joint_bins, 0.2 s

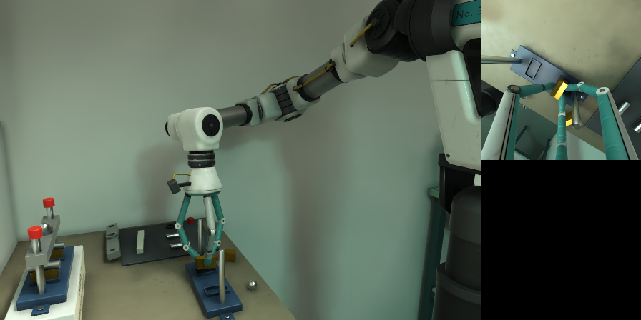R joints 10 67 -24 107 -108 80 -66, 393 -335 42, 2 15 -99, 0 -99 -15, 19, tips 0 -19 199, 11 9 198, -11 9 198. Torso joints 440. Base. Camera 582 363 416, -36 -91 -21, -93 36 0

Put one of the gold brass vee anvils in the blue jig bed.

128 128 128 128 127 126 128 7 128 128 128 128 128 128 128 128 128 128 128 128 128
